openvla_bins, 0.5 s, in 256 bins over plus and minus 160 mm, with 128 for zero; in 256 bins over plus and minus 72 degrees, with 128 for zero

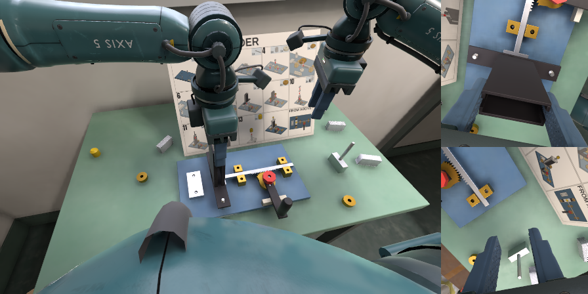R 217 -89 435, 0 65 76, 14 -76 64, 32. L -9 0 394, 0 65 76, 21 74 -63, 61. Base. Head -12 50. Camera 1257, 0 -64 -77

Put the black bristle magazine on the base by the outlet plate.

128 128 128 128 128 128 75 128 131 132 128 128 128 170 128 128 128 128 128
